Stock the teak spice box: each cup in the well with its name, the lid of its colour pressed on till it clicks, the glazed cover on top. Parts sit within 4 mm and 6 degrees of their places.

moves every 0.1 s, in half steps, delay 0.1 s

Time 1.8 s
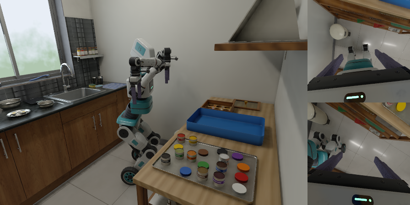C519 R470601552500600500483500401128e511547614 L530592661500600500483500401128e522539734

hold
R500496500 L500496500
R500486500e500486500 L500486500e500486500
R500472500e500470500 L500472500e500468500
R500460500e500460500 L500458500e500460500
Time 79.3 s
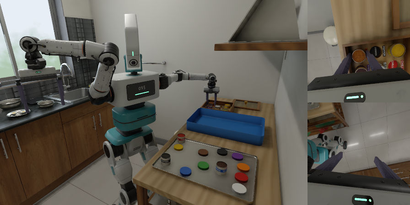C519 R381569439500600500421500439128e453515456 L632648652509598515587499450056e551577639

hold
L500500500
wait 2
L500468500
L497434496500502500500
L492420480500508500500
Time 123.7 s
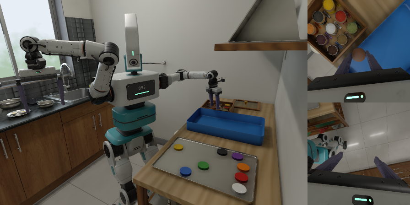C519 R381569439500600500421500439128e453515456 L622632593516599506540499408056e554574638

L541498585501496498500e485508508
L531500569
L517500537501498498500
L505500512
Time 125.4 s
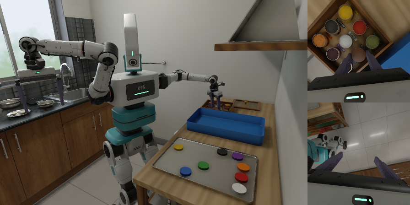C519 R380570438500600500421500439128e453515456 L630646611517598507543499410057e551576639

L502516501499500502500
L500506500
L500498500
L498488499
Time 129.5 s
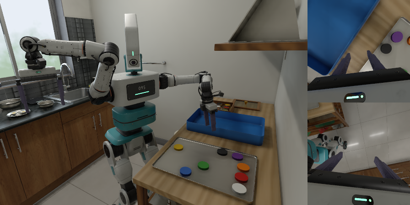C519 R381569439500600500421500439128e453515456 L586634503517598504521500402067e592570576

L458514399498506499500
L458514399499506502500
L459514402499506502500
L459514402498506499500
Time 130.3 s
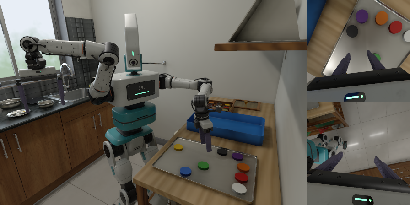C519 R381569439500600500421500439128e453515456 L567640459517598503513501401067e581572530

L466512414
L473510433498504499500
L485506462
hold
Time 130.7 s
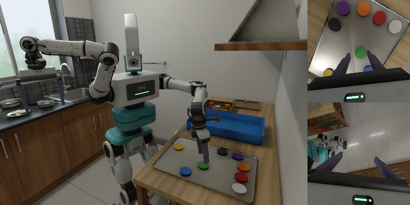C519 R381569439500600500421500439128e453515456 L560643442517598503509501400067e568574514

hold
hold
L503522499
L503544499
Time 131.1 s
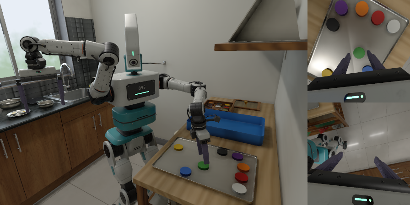C519 R381569439500600500421500439128e453515456 L560644441518598502509500400067e567574513

L502550501
L500542500498500499480
L500526500
L500510500
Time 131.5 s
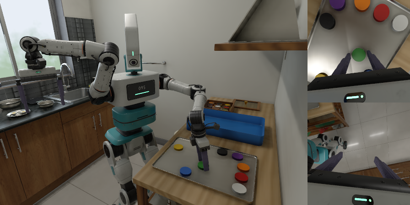C519 R381569439500600500421500439128e453515456 L560654441518598501509500400064e566579513

hold
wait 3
L503472504
L505442512
L519438538499498502500
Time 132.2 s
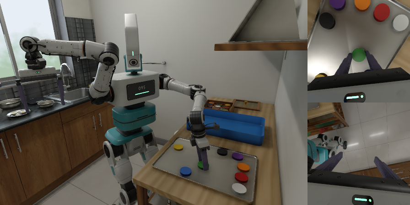C519 R381569439500600500421500439128e453515456 L561652441518598501509500400055e567578513

L535452569502496501500
L547468586502494501500
L549480591502494501500
L548484593502496501500
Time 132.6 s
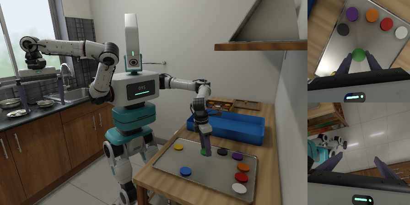C519 R381569439500600500421500439128e453515456 L567641454518598501511499401055e578573525

L550486594502496501500
L550486594502496501500
L550486594502494501500
L548486593e523488589
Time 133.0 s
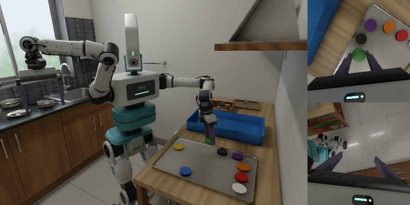C519 R381569439500600500421500439128e453515456 L580637478518598501515499401055e590571551

L549486591502496501500
L551486592502496501500
L551488592503494499500
L549490591
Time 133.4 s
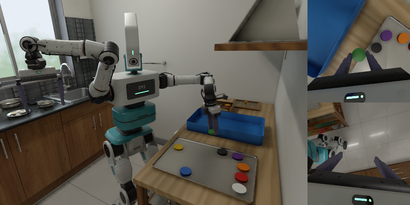C519 R381569439500600500421500439128e453514456 L589634496517599502518499402055e592570568

L548492593500496500500
L550496594500494500500
L550498594
L548500593503496499500
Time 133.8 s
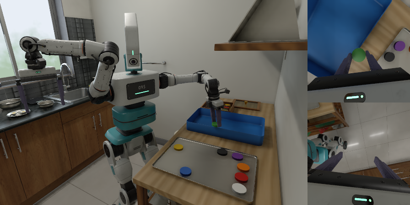C519 R381569439500600500421500439128e453514456 L601632519517598503522499402055e589570595

L551500592503494499500
L551500592
L549498591500496500500
L548498593500496500500
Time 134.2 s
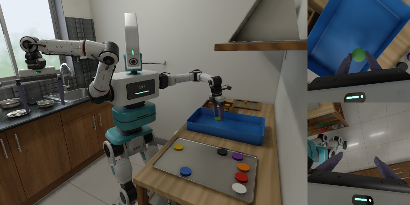C519 R381569439500600500421500439128e453514456 L611632537517598504524500403055e583571608

L550500594500496500500e462508555
L550500594501494498500e464510547
L551498592e469508540
L551498592503496499500e470504534
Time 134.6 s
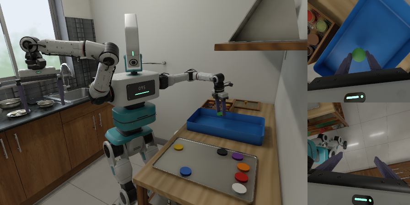C519 R381569439500600500421500439128e453515456 L622632558517599504528499404055e574572621

Re500498500 L548500593502494501500e472506529
L548500593
L550500594501496498500
L550500594501494498500
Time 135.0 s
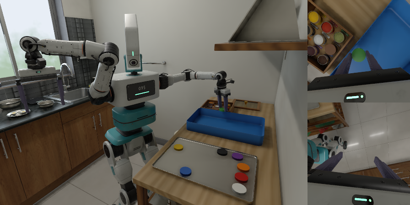C519 R381569439500600500421500439128e453515456 L633632578516599505531500405055e568573627

L548500588
L542500579501496498500
Re500498500 L533500563e500506500
L519498534
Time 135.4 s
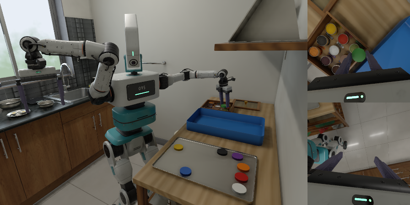C519 R381569439500600500421500439128e453515456 L644632600516599505534499406055e566573629

L506498510
hold
hold
L501530498
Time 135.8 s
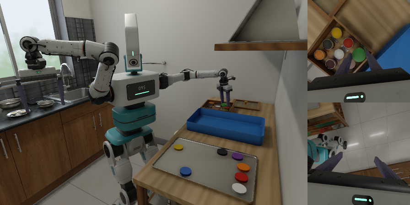C519 R381569439500600500421500439128e453515456 L645632602517598506534500406055e566574629

L502556496
L504556497
L501544498
L500534500
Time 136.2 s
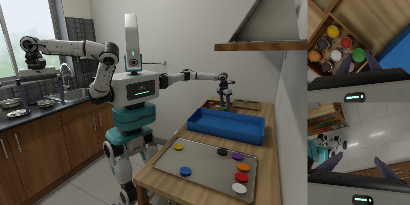C519 R381569439500600500421500439128e453515456 L646642602517598506534500406055e566573629

L500530500
L502528501
L502530501
L502522501
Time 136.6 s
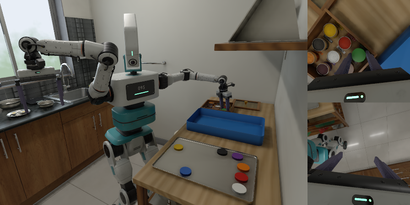C519 R380570438500600500421500439128e453515456 L646645602518598506534499406056e566573629

hold
L500510500
L500500500
L498490499
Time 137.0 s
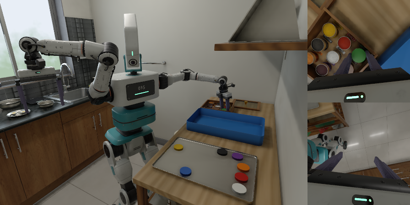C519 R381570439500600500421500439128e453515456 L646646602517598506534500406055e566573629

L498482499
L498484499
L500494500
hold
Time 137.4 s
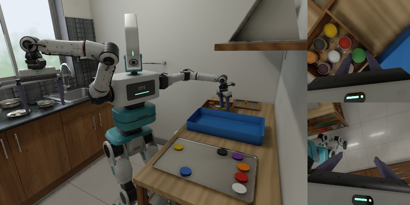C519 R381569439500600500421500439128e453515456 L646644602517598506534500406055e566573629

hold
hold
L500508500
L500516500500500500510
L500512500500500500506
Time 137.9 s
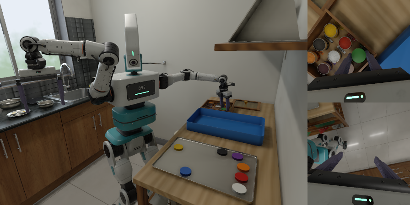C519 R381569439500600500421500439128e453515456 L646645602517598506534500406055e566573629

L500504500
hold
hold
hold
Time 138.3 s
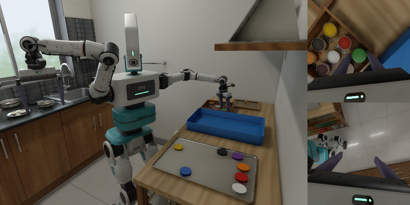C519 R381569439500600500421500439128e453515456 L646646602517598506534500406065e566573629

hold
hold
hold
L500468500e501506498
L498434495e500508500
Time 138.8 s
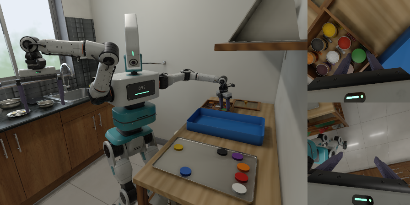C519 R381569439500600500421500439128e453515456 L646645602517598506534500406061e566573629

L492426471
L484440443499500502506
L479468416
L476492399
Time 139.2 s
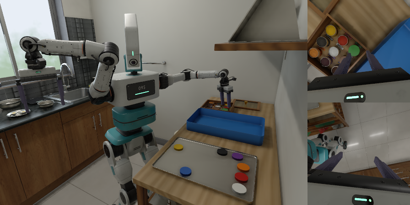C519 R381569439500600500421500439128e453515456 L643631593517599505534499406061e567573628

L474502394
L474504394499500502500
L474504395
L474504395499500502500
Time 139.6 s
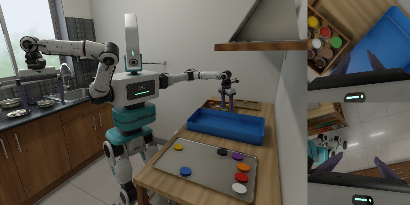C519 R381569439500600500421500439128e453515456 L638631570516599506534500406067e574572621

L474502394499500502500
L474502394
L474504394499500502500
L474504394e534494427
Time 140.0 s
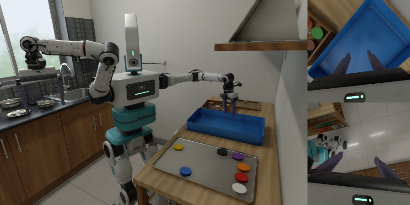C519 R381569439500600500421500439128e453515456 L632632546515599506534500406067e583572609

Re501498498 L474502394e530490426
L474502394497500501500e526492421
L474504395
L474502395499500502500
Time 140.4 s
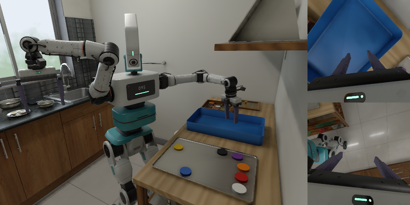C519 R381570439500600500421500439128e453515456 L626632522514599505535500406067e590570592

L474502394
L474504394
L474508395497500501500
L474512395
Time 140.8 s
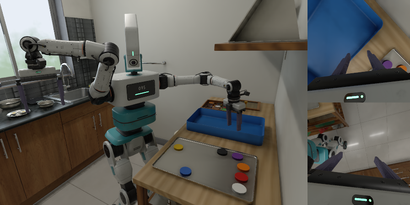C519 R381569439500600500421500439128e453515456 L620633499513599506535501406067e592570571

L475518396
L475524396
L474530398
L475530401497502501500
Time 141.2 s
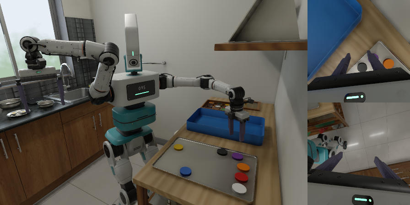C519 R381569439500600500421500439128e453515456 L615638476512599505535500406067e589571548

L480526414
L485520430
L493512461
hold
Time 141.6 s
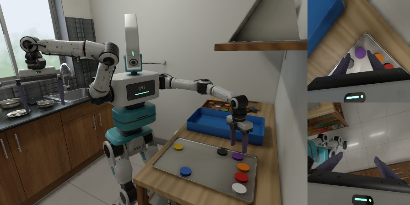C519 R381569438500600500421500439128e453515456 L610643458512599504534500406067e579574526

hold
L502500501
L500504500
L499524497
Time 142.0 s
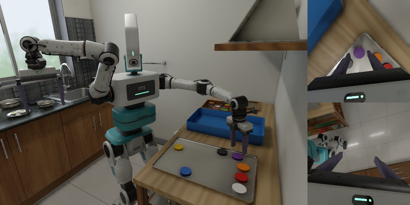C519 R381569439500600500421500439128e453515456 L610643458512599504534500406067e579574527

L499544497
L498550499
L500544500500500500479
L500526500
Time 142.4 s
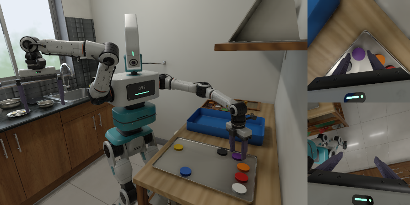C519 R381569439500600500421500439128e453515456 L610652458512599504534500406067e578578526

hold
L500500500
hold
hold
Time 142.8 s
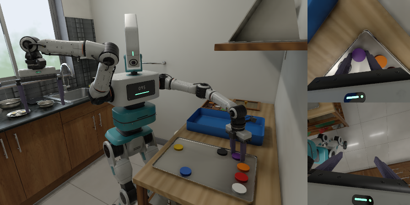C519 R381569439500600500421500439128e453515456 L610654458512599504534500406056e578580526

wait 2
L500466504
L500436513
L503432544
L506444579
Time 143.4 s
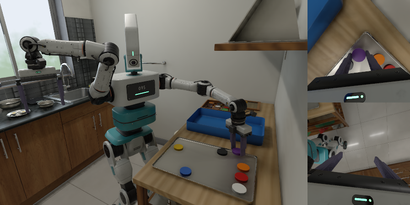C519 R381569438500600500421500439128e453515456 L610644462513599504534499406056e582575532

L509458600
L508468606
L508472606
L507476608
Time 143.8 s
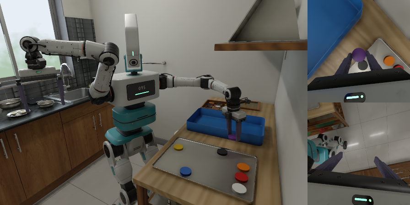C519 R381569439500600500421500439128e453515456 L612636485513599503534499406056e591571557

L508480611e510490605
L508486611e502490604
L508492611
L508496611
